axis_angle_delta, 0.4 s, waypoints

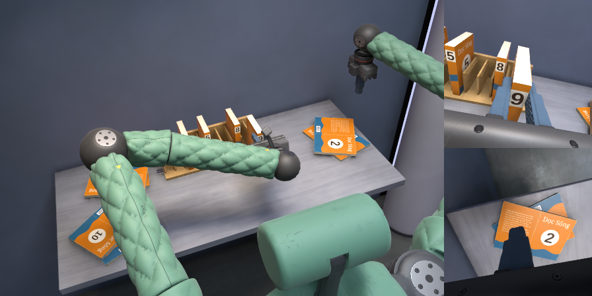R 809 -567 181, 0 0 -100, -100 0 0, 0. L 715 -136 180, 98 -1 -21, -1 -100 0, 20. Base. Camera -277 253 1067, 73 -19 -66, -32 -95 -8

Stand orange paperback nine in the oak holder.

right position: 0.0 0.0 0.0
left position: 7.5 -0.1 -1.8; rotation: 0.30 -0.82 0.48 0.8; gripper: 1.4
base: 0.0 0.0 0.0
